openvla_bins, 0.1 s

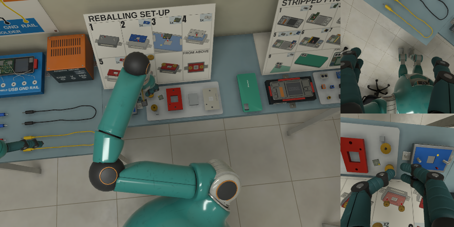R -93 -68 961, -1 28 96, -97 22 -7, 9, tips 0 -13 144, 12 14 146, -12 14 146. L -415 123 707, 0 28 96, 81 -56 16, 126, tips 0 75 145, 12 -74 147, -12 -74 147. Base. Camera 987, 0 -28 -96

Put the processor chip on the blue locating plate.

133 126 129 128 138 162 13 128 130 127 128 126 128 128 126 128 128 128 128 128 128 128 255 128 128 128 128 128 128 128 128 128 128 128 128
